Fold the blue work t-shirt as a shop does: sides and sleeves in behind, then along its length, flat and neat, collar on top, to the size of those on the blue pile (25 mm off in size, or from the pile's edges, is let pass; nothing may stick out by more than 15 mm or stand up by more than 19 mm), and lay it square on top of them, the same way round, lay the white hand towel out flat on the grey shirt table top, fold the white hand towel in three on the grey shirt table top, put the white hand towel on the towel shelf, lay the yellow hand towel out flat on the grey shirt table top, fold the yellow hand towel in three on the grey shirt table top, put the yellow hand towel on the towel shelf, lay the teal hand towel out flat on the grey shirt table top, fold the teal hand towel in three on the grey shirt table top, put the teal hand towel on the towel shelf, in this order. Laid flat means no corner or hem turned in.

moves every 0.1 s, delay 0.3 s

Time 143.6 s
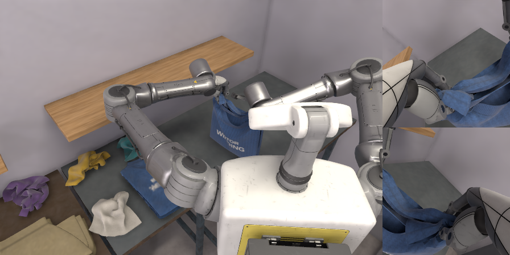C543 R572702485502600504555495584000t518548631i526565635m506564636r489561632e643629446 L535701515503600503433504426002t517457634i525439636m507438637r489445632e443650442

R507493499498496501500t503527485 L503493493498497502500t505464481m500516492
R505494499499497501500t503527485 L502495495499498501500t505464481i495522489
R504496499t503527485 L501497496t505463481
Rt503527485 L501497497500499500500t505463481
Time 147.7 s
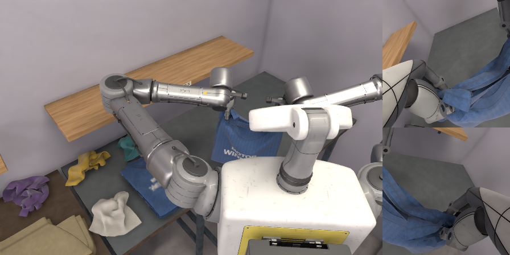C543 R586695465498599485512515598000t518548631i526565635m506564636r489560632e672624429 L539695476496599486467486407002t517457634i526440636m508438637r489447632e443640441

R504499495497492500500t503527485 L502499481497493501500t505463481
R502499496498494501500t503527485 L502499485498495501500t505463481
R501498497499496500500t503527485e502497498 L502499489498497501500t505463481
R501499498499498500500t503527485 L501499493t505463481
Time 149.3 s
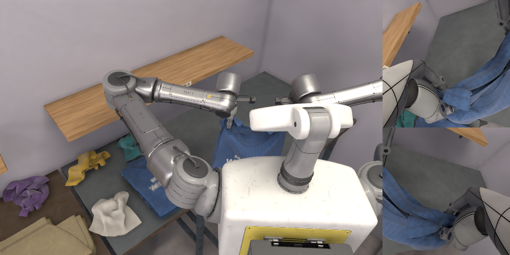C543 R585694463501598479492521597000t518548631i526565635m506564636r489560632e674623429 L536694464497598479484479404002t517457634i526441636m508438637r489447632e444637439

Rt503527485 Lt505463481 B500490567
Rt503527485r500498500 Lt505463481 B500488574
Rt503527485 Lt505463481 B500488579
Rt503527485 Lt505463481 B500487582
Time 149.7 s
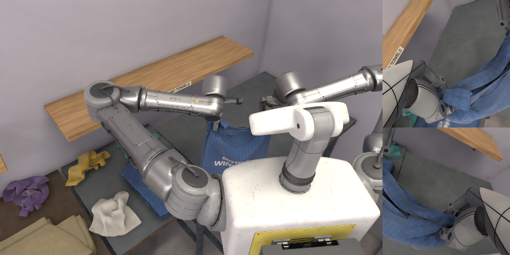C543 R568694466505598479476521595000t518548631i526565635m506564636r489560632e662623447 L520694460500598479500479402002t517457634i526441636m508438637r489447632e432637420

Rt503527485 Lt505463481 B501488583
Rt503527485 Lt505463481 B501488581
Rt503527485 Lt505463481 B500488578
Rt503527485 Lt505463481 B500488574
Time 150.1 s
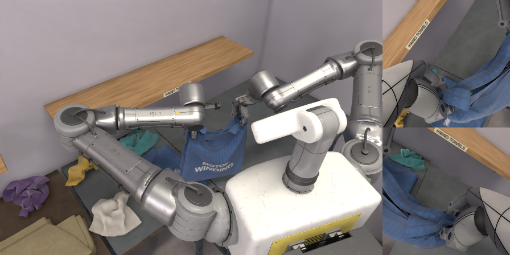C543 R544694465509598481455521587000t518548631i526565635m506564636r489559632e639623468 L498694448505598479523479405002t517457634i526441636m508438637r489447632e422637389

Rt503527485 Lt505463481 B500490567
Rt503527485 Lt505463481 B500491558
Rt503527485 Lt505463481 B500493547
Rt503527485 Lt505463481 B500494536
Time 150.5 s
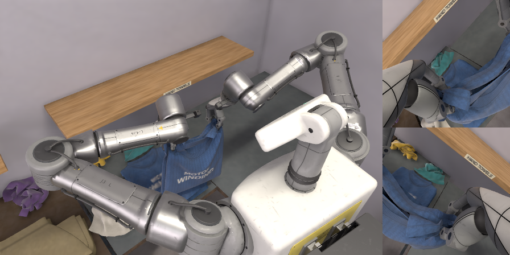C543 R522694460513598483438521576000t518548631i526565635m506564636r489559632e614623482 L480694433510598481542479412002t517457634i526441636m508438637r489447632e419637360

Rt503527486 Lt505463481 B500496524
Rt503527486 Lt505463481 B500498512
Rt503527485 Lt505463481
Rt503527485i495479491 Lt505463481
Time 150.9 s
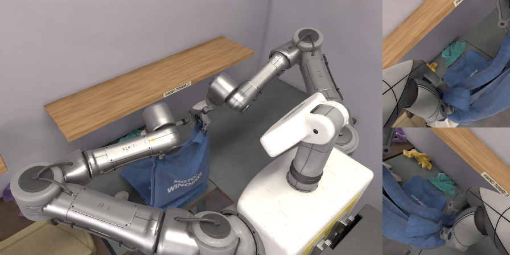C543 R511694455515598485430521568000t518549631i526565635m506564636r489559632e600623488 L473694424512598482552479417002t517457634i526441636m508438637r489447632e419637345

Rt503527485 Lt505463481
Rt503527485i497478491 Lt505463481
Rt503527485 Lt505463481
Rt503527485 Lt505463481
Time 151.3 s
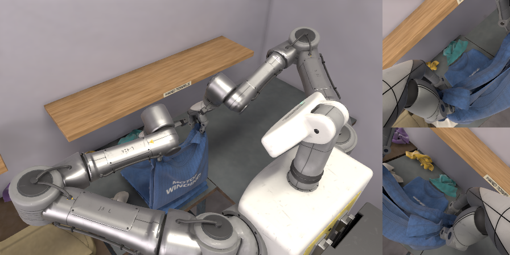C543 R510694455515598485430521568000t519549631i523565635m506564635r489559632e599623488 L472694424512598482552479417002t517457634i526441636m508438637r489447632e420637344

Rt503527485 Lt505463481
Rt503527485 Lt505463481
Rt503527485 Lt505463481
Rt503527485 Lt505463481
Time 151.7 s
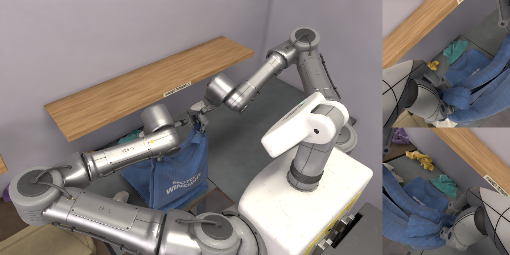C543 R510694455515598485430521568000t518549631i526564635m506564636r489559632e599623488 L472694424512598482552479417002t517457634i526441636m508438637r489447632e419637344

Rt503527485 Lt505463481
Rt503527485 Lt505463481
R501500498t503527485 Lt505463481
Rt503527485 L502500498t505463481
R502501497499500499500t503527485 L502502497499500500500t505463481
R503502496t503527485 L503504496498500499500t505463481
R504502494499500499500t503527485 L504506495t505463481
R504503494498500498500t503527485 L505508494498500499500t505463481
R504505493498500497500t503527485 L506510492498500498500t505463481
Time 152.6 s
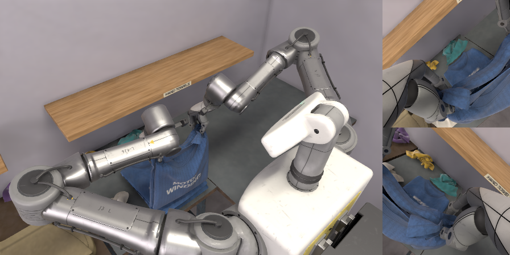C543 R511695454516597484430522568000t518549631i526564635m506564636r489559632e599623488 L473695423512597481552477418002t517457634i526441636m508438637r489447632e419637344

R504507494498500497500t503527485 L505511493497500498500t505463481
R504507494497500497500t503527485 L504513495497500498500t505463481
R503508495497500497500t503527485 L503514497496501498500t505463481
R502509496497500497500t503527485 L503515497496501497500t505463481
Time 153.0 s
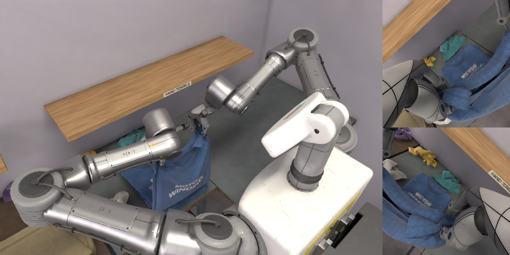C543 R512698452519596482431526567000t518549631i526564635m506564636r489559632e598624488 L475699420514596478551473418002t517457634i526441636m508438637r489447632e419640344

R501511497497500497500t503527485 L502516498496500497500t505463481
R500512498496500497500t503527485 L501517498496500497500t505463481
R500512499497500497500t503527485 L500516499496500498500t505463481
R500512500498500497500t503527485 L499515501497500499500t505463481
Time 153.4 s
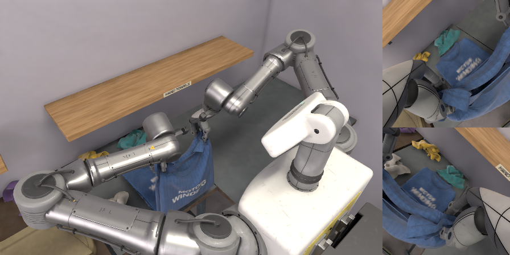C543 R513702450523595477432533566000t518549631i526564635m506564635r489559632e596626489 L476706419518594472549467420002t517457634i526441636m508438637r489447632e419644345

R498513503t503527485 L497514504t505463481
R494515509499500500500t503528485 L493514509t505463481
R489517514t503528485 L490514513500500500500t505463481
R486517517t503528485 L487514517t505463481
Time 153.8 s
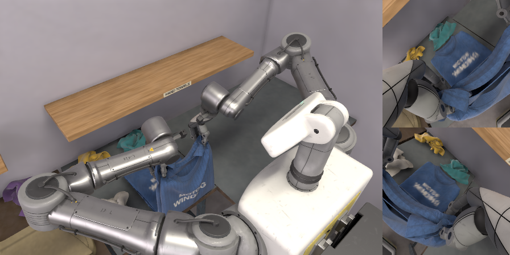C543 R513707451527593474434537565000t518548631i526564635m506564635r489559632e594630490 L475713420520593468549462421002t517457634i526441636m508438637r489447632e419648347

R485516518t503528485e490511501 L486514518t505463481
R485516519t503528485e490510500 L486514516t505463481
R486516517t503528485 L487514514t505463481e502508506
R488515516t503528485 L487514514t505463481
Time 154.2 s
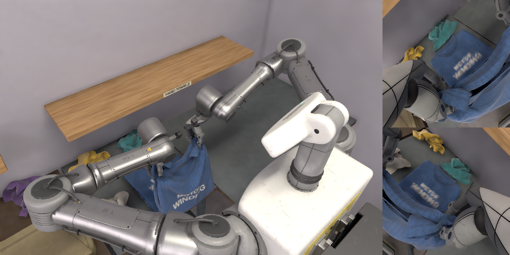C543 R507714457527592473434538564000t518549631i526564635m506564636r489559632e591635490 L470719427520592467548462421002t517457634i526441636m508438637r489447632e420652349

R488514516501501501500t503528485 L487513516t505463481
R487515517t503528485 L487515516t505463481
R485516517501500501500t503528485 L487516516t505463481
R484517517502500501500t503528485 L487516516502500501500t505463481
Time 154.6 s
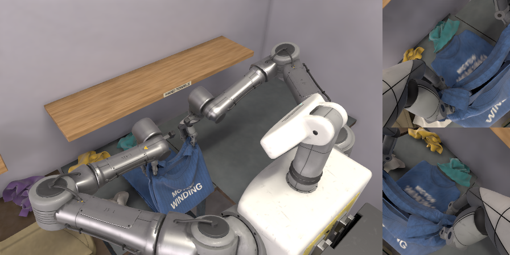C543 R501721465527593473434538565000t518549632i526564635m506564636r489559632e588639490 L464725433520592467548462421002t517457634i526441636m508438637r489447632e421655352

R484517516t503528485 L487515515t505463481
R485517516501500502500t503528485 L487515515t505463481
R487518516t503528485e488513498 L486515515t505463481
R488518517501500502500t503528485 L487515515t505463481e505509510
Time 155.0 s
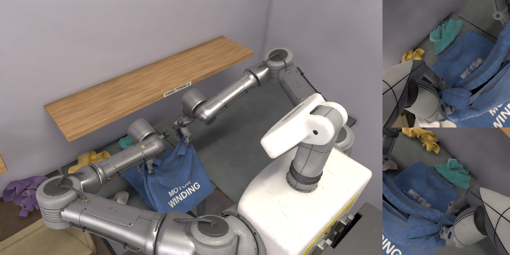C543 R495728472526593474434537565000t518549632i526564635m506564636r489559632e583645490 L459732440520593468548463421002t517457634i526441636m508438637r489447632e422660355

R487517517t503528485 L487516514t505463481e506509511
R486516517502500502500t503528485r500499499 L487516514t505463481e506509510
R487517515t503528485 L488517513502499501500t505463481
R487517515502500502500t503528485m500487494 L488516513t505463481
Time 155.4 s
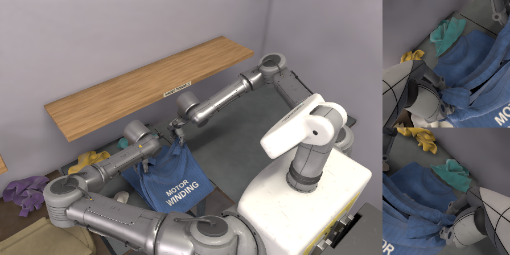C543 R489736480525594475433535565000t518549632i526564635m506564636r489559632e578649489 L453738447520593468548463421002t517457634i526441636m508438637r489447632e424664359

R488517515t503528485r500499500 L488517513t505463481
R489518516502500502500t503528485i495478491 L489518514t505463481
R490519516t503528485 L490518514501500501500t505463481
R491520516502500502500t503528484 L490518515t505463481
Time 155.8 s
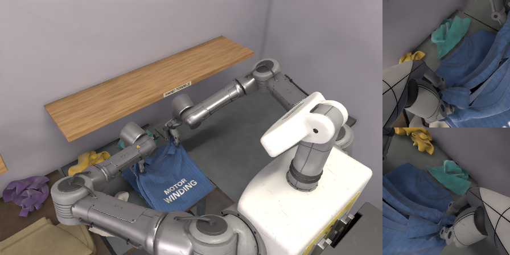C543 R483743486524594476432533566000t518549632i526565635m506564636r489558631e574655488 L447746453519593470549464421002t517457634i526441636m508438637r489447632e426668362

R490520515t503528484 L490518514502500501500t505463481
R489520513502500502500t503528484i498477490 L490517513t505463481
R490520511502500502500t503528484 L490516511t505463481
R490519511502500502500t503528484 L490516510501500501500t505463481
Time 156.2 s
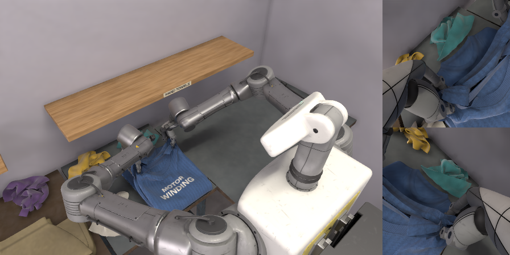C543 R478752493522595478432531566000t518549632i524565636m506564636r489558631e569662486 L443754459519594470549465420002t517457634i526441636m508438637r489447632e430673368

R491518511502500502500t503528484 L491516510t505463481
R492516509t503528484 L492514509t505463481
R493514507t503528485i494478491 L494512507501500501500t505463481
R494512506501501501500t503528485 L495510505t505463481
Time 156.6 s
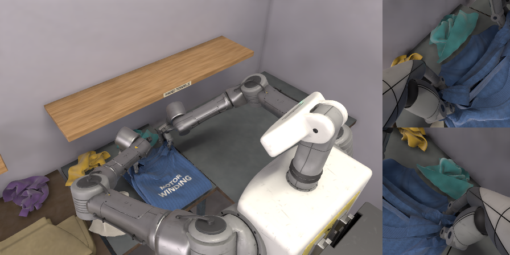C543 R474760499520596480431529567000t519549632i527564636m506564636r489558631e565669483 L438761464519594471549465420002t517457634i526441636m508438637r489447632e433678372

R495509505t503528484 L497508504t505463481e508505509
R497507504502500501500t503528484i498477490m500487494r500499500 L497506504501500501500t505463481e507503509
R498505503t503528484e492505494 L498504503t505463481e507504508
R499503502501500501500t503528484 L500503502t505463481e507504506
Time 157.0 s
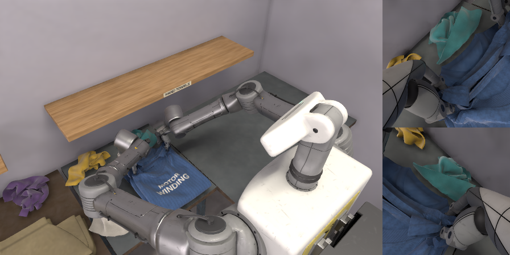C543 R471766502519596480431528567000t518549632i522565636m506563636r489558631e561674480 L436766467518594471549466420002t517457634i526441636m508438637r489447632e436681375

R500501502t503528484 L500501501t505463481
Rt503528484 Lt505463481
Rt503528484 Lt505463481
Rt503528484 L501499499t505463481
